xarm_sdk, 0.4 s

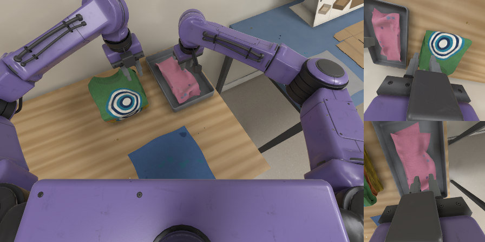R 595 -15 121, 25 7 -97, 45 -89 5, 24. L 485 159 200, 2 -3 -100, -47 88 -4, 30. Base. Head 0 66. Camera 110 0 657, 41 0 -91, 0 -100 0
right.set_servo_cartesian([594.6, -15.1, 120.6, 176.8, -14.6, 27.6])
right.set_gripper_position(218)
left.set_servo_cartesian([485.4, 159.5, 199.7, -178.0, 0.2, -152.1])
left.set_gripper_position(271)
base.move(0.0, 0.0, 0.0)
head.move(0.1, 66.1)

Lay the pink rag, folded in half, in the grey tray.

right.set_servo_cartesian([658.0, -7.2, 97.0, 179.0, -26.2, 27.4])
left.set_servo_cartesian([440.3, 189.7, 202.2, -179.9, 0.0, -152.7])
head.move(0.1, 65.9)
